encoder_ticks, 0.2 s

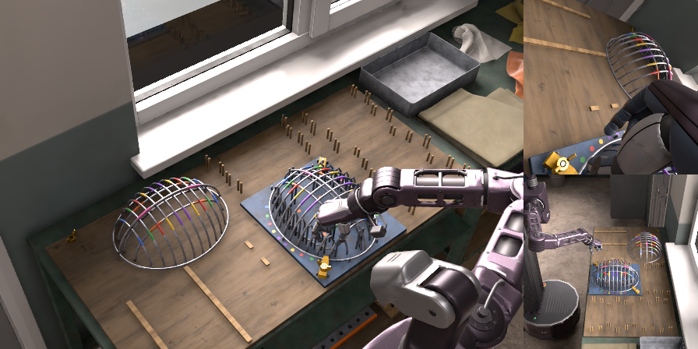R joints 102 78 -114 119 86 -41 0, 437 -246 143, 0 0 -100, 76 65 0, 15, tips 13 20 105, 13 58 105, 5 37 62, -8 34 56, -18 33 50. Torso joints 711. Base. Camera -126 438 1269, 52 -45 -73, -63 -78 3
3204,2940,752,3398,3026,1583,2046,15,13,20,105,13,58,105,5,37,62,-8,34,56,-18,33,50,711,0,0,2048

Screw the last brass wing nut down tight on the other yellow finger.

3221,2944,770,3401,3051,1551,2040,14,13,21,105,12,58,106,5,37,63,-8,34,55,-18,33,49,711,0,0,2048
